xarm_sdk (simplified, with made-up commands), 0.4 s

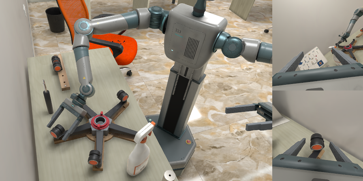R 840 -301 89, 84 -6 -55, -7 -100 0, 108. L 562 405 466, 68 -73 -7, -69 -60 -41, 128. Base. Camera 1264 358 1092, -64 -35 -68, -56 82 9
right.set_servo_cartesian([839.7, -300.7, 89.4, 180.0, -56.8, -3.9])
right.set_gripper_position(716)
left.set_servo_cartesian([562.3, 405.5, 465.7, -99.5, -65.2, -128.5])
left.set_gripper_position(850)
base.move(0.0, 0.0, 0.0)

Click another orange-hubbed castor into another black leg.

right.set_servo_cartesian([839.8, -297.7, 97.2, 179.8, -56.9, 3.0])
left.set_servo_cartesian([562.2, 405.5, 465.7, -99.5, -65.1, -128.5])
base.move(0.1, -0.1, 0.0)
